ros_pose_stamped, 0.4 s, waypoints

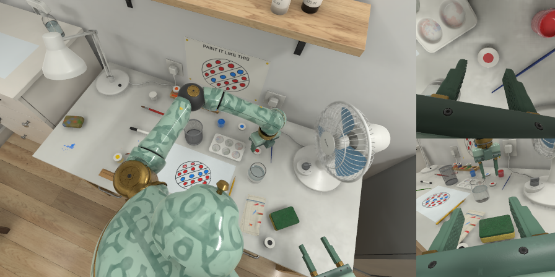R 439 -205 922, 35 92 -18, 94 -35 1, 64. L 592 164 810, -1 1 -100, 98 -22 -2, 52. Base. Camera 156 -31 1700, 29 36 -89, 79 -61 1
right_pose: {position: {x: 0.4392, y: -0.2053, z: 0.9225}, orientation: {x: -0.628, y: -0.441, z: -0.529, w: 0.362}}
right_gripper: {position: 0.0645}
left_pose: {position: {x: 0.5916, y: 0.1641, z: 0.8098}, orientation: {x: -0.781, y: -0.625, z: 0.001, w: 0.009}}
left_gripper: {position: 0.0519}
base: {forward: 0.0000, left: 0.0000, turn_left: 0.000}

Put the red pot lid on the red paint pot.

right_pose: {position: {x: 0.4390, y: -0.2051, z: 0.9228}, orientation: {x: -0.628, y: -0.441, z: -0.529, w: 0.362}}
left_pose: {position: {x: 0.5927, y: 0.1627, z: 0.8083}, orientation: {x: -0.782, y: -0.624, z: 0.002, w: 0.003}}
